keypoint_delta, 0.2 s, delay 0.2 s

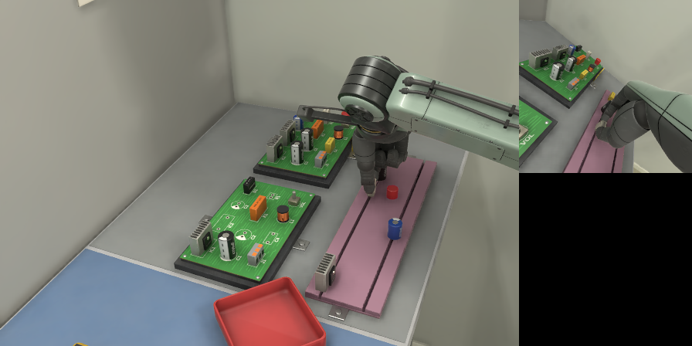R 157 558 789, 0 100 0, 41 0 91, 3, tips 20 40 148, 21 72 150, 8 52 89, -14 49 79. Base. Camera 603, -4 56 83, 100 7 0

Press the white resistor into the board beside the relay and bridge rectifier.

R500498500502500504498500496t501512496i502489496m500499493r500500495 B500500500
